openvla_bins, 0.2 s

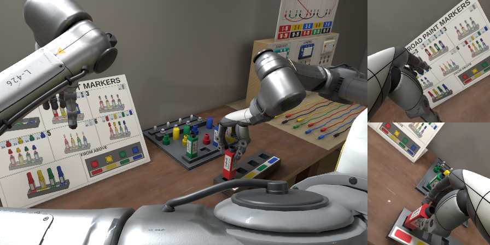R 131 82 762, -2 89 45, -67 -34 66, 23, tips 15 30 134, 26 70 135, 6 70 135, -11 47 61. L -258 -23 610, -3 90 44, 61 36 -70, 104, tips 9 10 133, 25 -112 135, 7 -113 135, -11 -113 131. Base. Camera 530, 3 -90 -44

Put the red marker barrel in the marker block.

128 131 129 128 127 128 20 128 128 128 128 128 128 128 128 128 128 128 128 128 128 128 128 128 128 255 128 128 128 128 128 128 128 128 128 128 128 128 128 128 128
